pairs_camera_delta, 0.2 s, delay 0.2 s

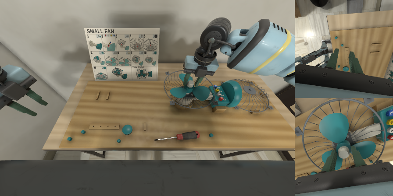R 199 -69 482, -1 58 82, 99 13 -8, 41. L -353 30 336, 0 58 82, 30 -78 55, 29. Base. Head 0 55. Camera 517, 0 -58 -82

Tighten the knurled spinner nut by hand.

R: position x=-1 y=+0 z=+0 rotation rx=+0.4 ry=-21.0 rz=-30.4 grip=-40 | L: position x=+0 y=+0 z=+0 | base forward=+0 left=+0 turn_left=+0.0
